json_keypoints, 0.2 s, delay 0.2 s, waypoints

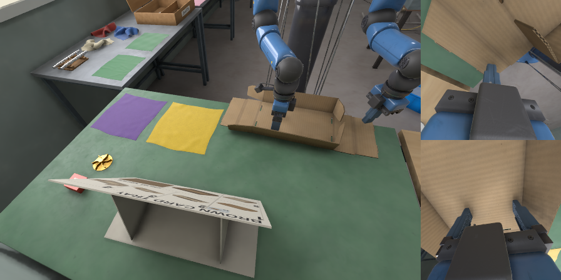R 446 -67 15, 0 0 -100, 100 -5 0, 94. L 383 239 40, -7 -6 -100, -86 -50 9, 0. Base. Camera 1029 -94 578, -59 -27 -76, -32 94 -9
{"right": {"points": [446.5, -67.1, 135.0, 389.5, -64.5, 15.0, 503.2, -70.2, 15.0]}, "left": {"points": [392.2, 245.7, 159.2, 374.7, 234.0, 40.6, 391.9, 244.0, 38.8]}, "base": [0.0, 0.0, 0.000]}

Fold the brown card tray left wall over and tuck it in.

{"right": {"points": [447.0, -67.5, 134.6, 390.0, -64.8, 14.7, 503.9, -70.5, 14.6]}, "left": {"points": [386.1, 275.7, 161.4, 366.0, 255.0, 44.5, 380.1, 268.8, 41.3]}, "base": [-0.4, 0.0, 0.000]}
